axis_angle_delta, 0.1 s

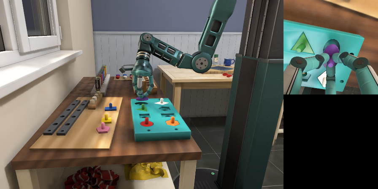R 424 -17 880, 1 1 -100, -33 -94 -1, 9, tips 0 -12 152, 10 6 152, -12 7 152. Base. Camera 517 827 1154, -10 -95 -31, -99 11 1

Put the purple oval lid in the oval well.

position: 0.0 0.0 -0.8; rotation: -0.79 0.50 -0.37 0.2; gripper: 0.0; thumb: 0.0 1.0 -0.5; index: -1.4 -0.8 -0.8; middle: 1.3 -0.7 -0.7
base: 0.0 0.0 0.0
